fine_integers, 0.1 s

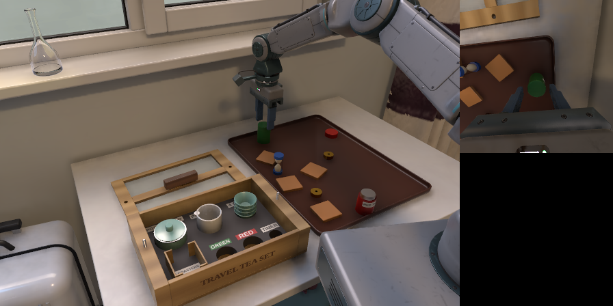R 709 195 75, 0 0 -100, 94 33 0, 54. Base. Camera -236 413 594, 83 -10 -55, -12 -99 -1
70880,19513,7532,-18151,-25594,-9,5380,0,0,0

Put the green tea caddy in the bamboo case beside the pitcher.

70883,19524,6486,-18154,-25600,-25,5380,-14,1,4
